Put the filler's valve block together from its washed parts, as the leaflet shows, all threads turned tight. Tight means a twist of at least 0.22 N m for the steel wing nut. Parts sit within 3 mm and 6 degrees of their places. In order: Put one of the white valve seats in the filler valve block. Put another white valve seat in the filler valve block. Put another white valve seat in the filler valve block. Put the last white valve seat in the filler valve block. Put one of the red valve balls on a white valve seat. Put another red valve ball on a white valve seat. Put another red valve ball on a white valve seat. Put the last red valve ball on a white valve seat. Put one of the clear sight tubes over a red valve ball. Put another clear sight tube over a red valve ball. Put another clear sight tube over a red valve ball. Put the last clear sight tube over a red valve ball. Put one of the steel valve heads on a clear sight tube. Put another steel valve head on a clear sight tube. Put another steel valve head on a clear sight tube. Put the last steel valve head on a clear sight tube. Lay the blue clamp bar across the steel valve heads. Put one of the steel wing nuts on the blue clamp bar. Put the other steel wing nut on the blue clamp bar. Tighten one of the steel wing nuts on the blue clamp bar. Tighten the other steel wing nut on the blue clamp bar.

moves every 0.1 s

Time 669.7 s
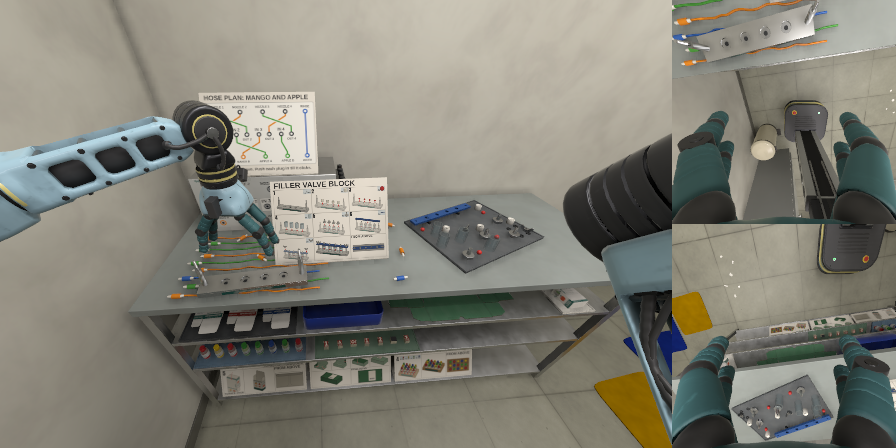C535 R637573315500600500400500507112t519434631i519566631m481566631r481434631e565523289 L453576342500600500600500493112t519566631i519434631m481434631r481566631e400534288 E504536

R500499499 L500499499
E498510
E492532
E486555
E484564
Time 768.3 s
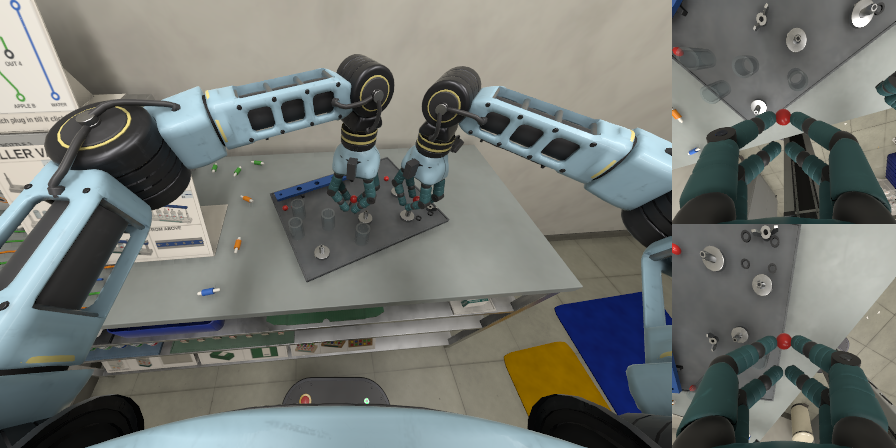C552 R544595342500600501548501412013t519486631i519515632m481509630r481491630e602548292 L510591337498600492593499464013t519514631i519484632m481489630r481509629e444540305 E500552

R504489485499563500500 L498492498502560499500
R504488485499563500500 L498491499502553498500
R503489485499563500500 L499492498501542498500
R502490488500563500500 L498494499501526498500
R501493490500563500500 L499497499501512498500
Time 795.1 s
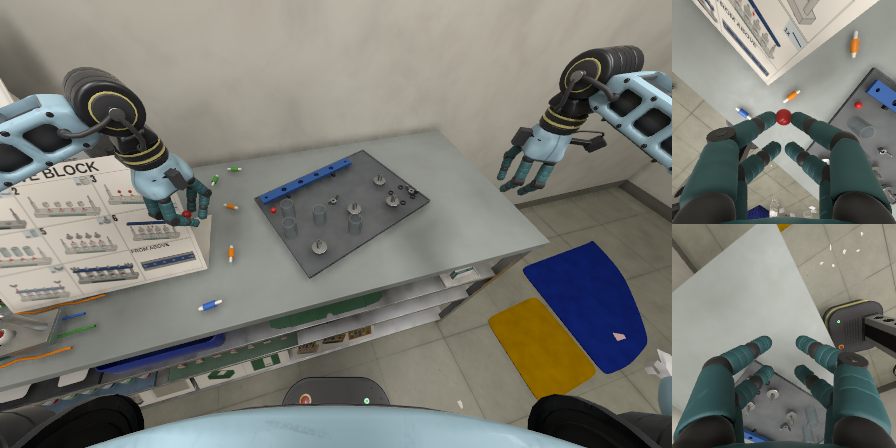C552 R603590352500600500474500403024t519480631i519520631m481520631r481480631e618548278 L429591328500600500542500591013t519514631i519485631m481489630r481509629e383546269 E500552

B500508505
B500517512
B500527519
B499537526
B499545532
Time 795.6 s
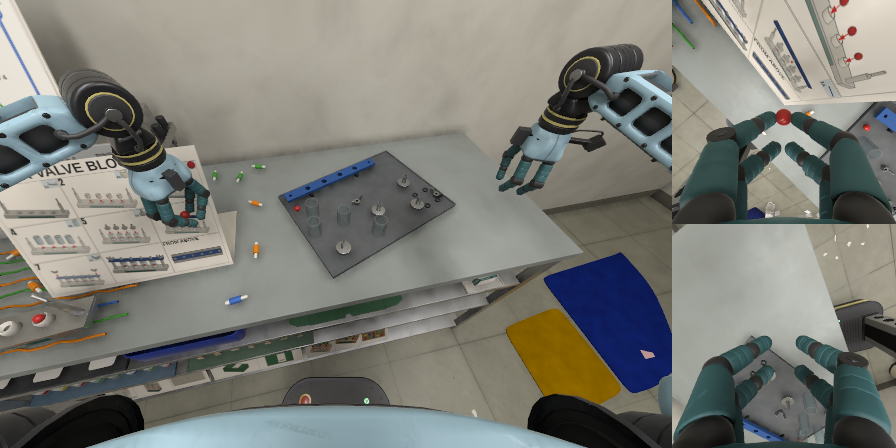C552 R601591352500600500474500403024t519480631i519520631m481520631r481480631e618548276 L427591328500600500542500591013t519514631i519485631m481489630r481509629e383546269 E500552

B498552536
B498557540
B497561543
B497563545
B497564546
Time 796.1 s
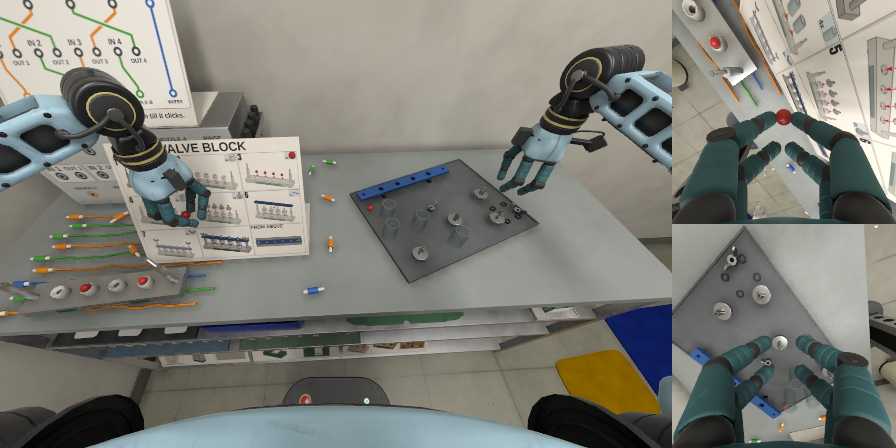C552 R602591352500600500474500403024t519480631i519520631m481520631r481480631e621548275 L428591327500600500542500591013t519514631i519485631m481489630r481509629e385546269 E500552

B497564545
B497562544
B498558541
B498553538
B498546533
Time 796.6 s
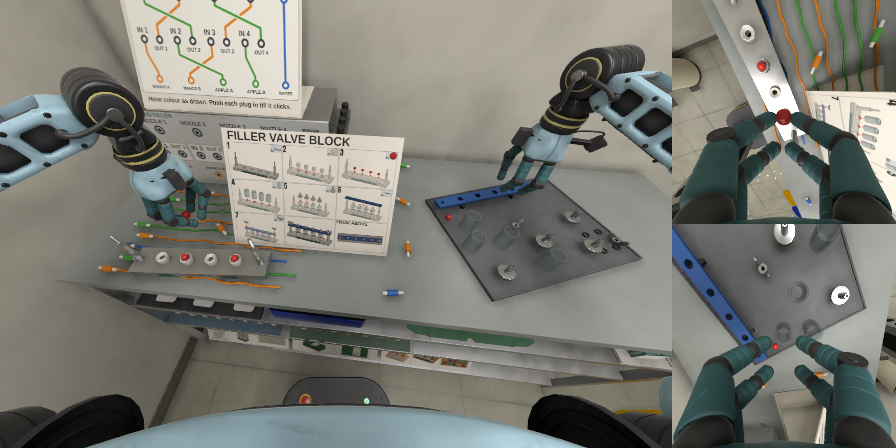C552 R602590352500600500474500403024t519480631i519520631m481520631r481480631e621548276 L428591327500600500542500591013t519514631i519485631m481489630r481509629e385546269 E500552

B499538527
B500530521
B500521515
B499511508
hold
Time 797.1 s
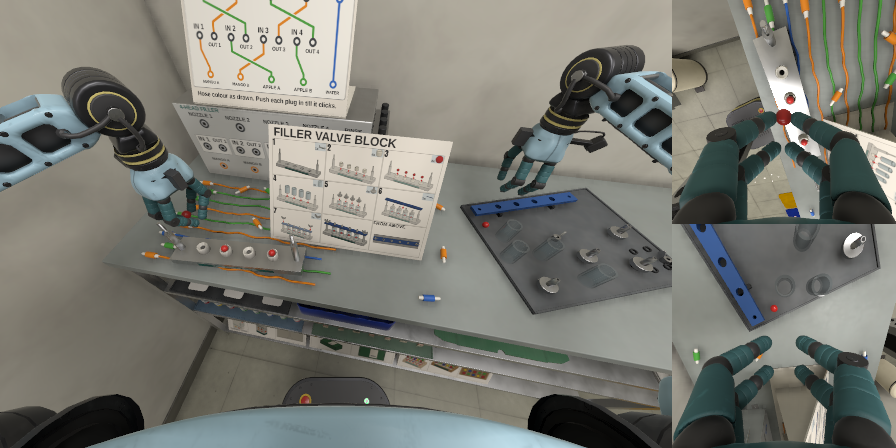C552 R603590352500600500474500403024t519480631i519520631m481520631r481480631e618548277 L429591328500600500542500591013t519514631i519485631m481489630r481509629e383546268 E500552

hold
hold
hold
hold
hold
